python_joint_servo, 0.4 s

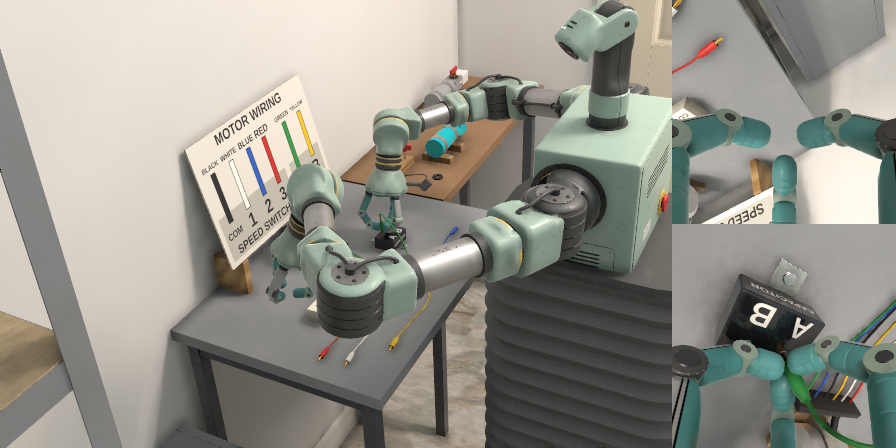R joints 75 31 -83 90 -121 90 120, 535 -96 40, 0 28 -96, -1 96 28, 6, tips 0 -9 131, 11 5 132, -11 5 132. L joints 94 65 -87 119 -138 107 110, 490 350 173, 33 9 -94, -1 100 10, 22, tips 0 19 133, 16 -9 132, -17 -9 132. Torso joints 384. Base. Camera -302 1339 1076, 48 -71 -52, -86 -51 -9
right.servo_j([1.314, 0.549, -1.443, 1.572, -2.107, 1.578, 2.089])
right.gripper.move(0.006)
right.move_thumb(0.000, -0.009, 0.131)
right.move_index(0.011, 0.005, 0.132)
right.move_middle(-0.011, 0.005, 0.132)
left.servo_j([1.636, 1.128, -1.517, 2.076, -2.414, 1.864, 1.918])
left.gripper.move(0.022)
left.move_thumb(0.000, 0.019, 0.133)
left.move_index(0.016, -0.009, 0.132)
left.move_middle(-0.017, -0.009, 0.132)
torso.move(0.384)
base.move(0.000, 0.000, 0.000)

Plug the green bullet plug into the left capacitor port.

right.servo_j([1.304, 0.551, -1.445, 1.570, -2.111, 1.570, 2.088])
right.gripper.move(0.000)
right.move_thumb(0.000, -0.007, 0.129)
right.move_index(0.003, 0.002, 0.127)
right.move_middle(-0.003, 0.002, 0.127)
left.servo_j([1.636, 1.127, -1.517, 2.074, -2.414, 1.865, 1.917])
left.move_index(0.017, -0.010, 0.132)
